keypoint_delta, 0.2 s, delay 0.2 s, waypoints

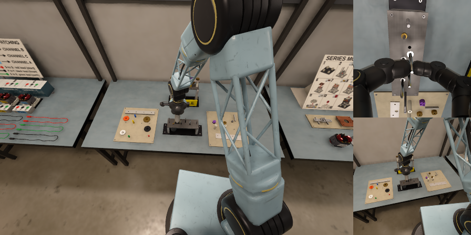R 7 777 540, 0 100 5, 5 -5 100, 0, tips 0 -13 157, 30 98 176, 0 9 160, -30 108 170. Base. Camera 1791, 0 82 57, 100 0 0

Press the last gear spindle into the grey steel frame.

R501508499498500502498500502t500517489i500500500m500472480r500500500 B500500500
